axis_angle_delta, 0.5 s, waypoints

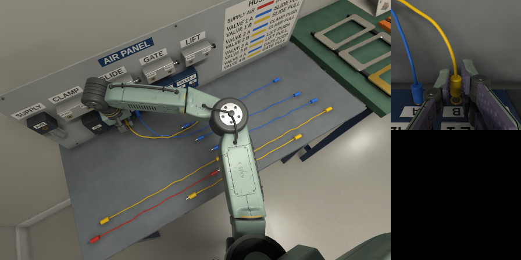R 809 149 100, 17 0 -98, 1 100 0, 13. Base. Camera 338 38 753, 42 -15 -89, -48 -88 -8

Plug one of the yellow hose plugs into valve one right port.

position: 1.9 0.0 0.0; rotation: -0.34 -0.67 0.66 0.8; gripper: 0.0
base: 0.0 0.0 0.0
